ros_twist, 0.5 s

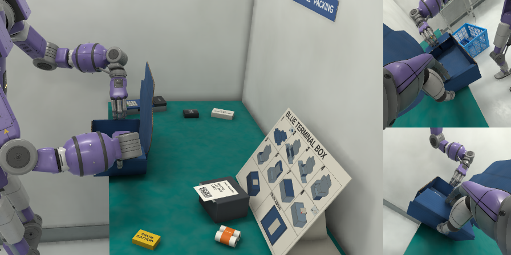R 387 -106 902, -2 41 -91, -2 91 41, 60, tips 15 9 124, 21 84 126, 4 84 126, -12 85 122. L 389 186 919, 1 -1 -100, -2 100 -1, 34, tips 15 -22 124, 21 -71 126, 4 -71 125, -13 -72 122. Base. Camera 337 -1369 1646, 20 87 -45, 98 -19 6

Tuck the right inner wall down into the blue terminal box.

right_twist: {linear: {x: -0.001, y: 0.038, z: -0.003}, angular: {x: -0.13, y: 0.00, z: 0.00}}
right_gripper: {position: 0.060}
right_thumb: {thumb_x: 0.000, thumb_y: 0.000, thumb_z: 0.000}
right_index: {index_x: 0.000, index_y: 0.000, index_z: 0.000}
right_middle: {middle_x: 0.000, middle_y: 0.000, middle_z: 0.000}
right_ring: {ring_x: 0.000, ring_y: 0.000, ring_z: 0.000}
left_twist: {linear: {x: 0.000, y: 0.000, z: 0.000}, angular: {x: 0.00, y: 0.00, z: 0.00}}
left_gripper: {position: 0.034}
left_thumb: {thumb_x: 0.000, thumb_y: 0.000, thumb_z: 0.000}
left_index: {index_x: 0.000, index_y: 0.000, index_z: 0.000}
left_middle: {middle_x: 0.002, middle_y: 0.000, middle_z: 0.000}
left_ring: {ring_x: 0.000, ring_y: 0.000, ring_z: 0.000}
cmd_vel: {linear: {x: 0.000, y: 0.000}, angular: {z: 0.000}}
